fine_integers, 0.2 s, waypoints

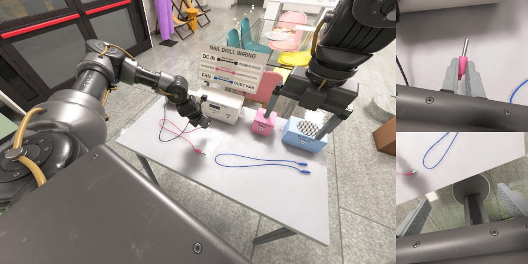R 456 8 1203, 0 0 -100, 0 -100 0, 110. L 571 327 895, 48 -11 -87, -22 -98 1, 12. Camera 113 45 1475, 52 37 -77, 58 -81 0
45623,770,120259,31407,4,3,11000,57061,32705,89543,29611,-3218,7852,1216

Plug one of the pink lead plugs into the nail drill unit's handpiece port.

45627,757,120247,31413,2,-2,11000,59722,33469,88918,30542,777,8120,0
